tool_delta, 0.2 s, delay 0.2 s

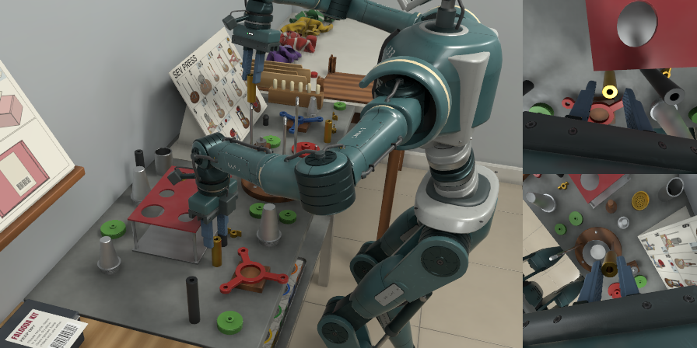R -20 531 1312, -11 98 -14, -79 0 61, 22. L -91 749 959, 0 100 0, 53 0 85, 40. Base. Camera 828, 0 53 85, 100 -1 0

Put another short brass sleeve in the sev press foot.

R496500519498500511497 L500500516500501500500 B500500500
